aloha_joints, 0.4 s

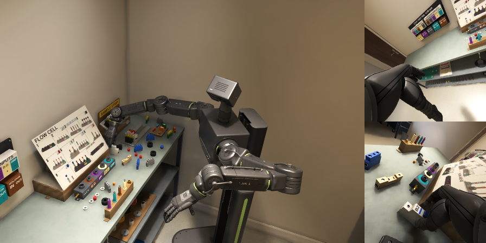R joints 77 50 -99 40 138 -64 -86, 591 -414 74, 0 0 -100, 49 87 0, 21, tips 12 16 104, 13 62 105, 5 36 63, -8 34 55, -18 33 50. L joints 52 121 -41 118 109 -58 8, 362 465 351, 0 0 -100, -100 0 0, 81, tips 13 10 103, 18 -89 104, 3 -90 105, -11 -90 102, -24 -88 86. Torso joints 731. Base. Camera 589 1232 1193, -22 -84 -49, -97 21 8
[0.911, 2.107, -0.714, 2.063, 1.899, -1.004, 0.132, 1.00, 0.013, 0.010, 0.103, 0.018, -0.089, 0.104, 0.003, -0.090, 0.105, -0.011, -0.090, 0.102, -0.024, -0.088, 0.086, 1.347, 0.868, -1.723, 0.700, 2.416, -1.119, -1.508, 0.25, 0.012, 0.016, 0.104, 0.013, 0.062, 0.105, 0.005, 0.036, 0.063, -0.008, 0.034, 0.055, -0.018, 0.033, 0.050, 0.731, 0.000, 0.000, 0.000]

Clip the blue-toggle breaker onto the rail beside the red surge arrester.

[0.912, 2.107, -0.715, 2.063, 1.899, -1.004, 0.132, 1.00, 0.013, 0.010, 0.103, 0.018, -0.089, 0.104, 0.003, -0.090, 0.105, -0.011, -0.090, 0.102, -0.024, -0.088, 0.086, 1.317, 0.844, -1.719, 0.656, 2.434, -1.114, -1.541, 0.12, 0.013, 0.024, 0.104, 0.013, 0.054, 0.105, 0.005, 0.036, 0.062, -0.008, 0.034, 0.055, -0.018, 0.033, 0.050, 0.731, 0.000, 0.000, 0.000]
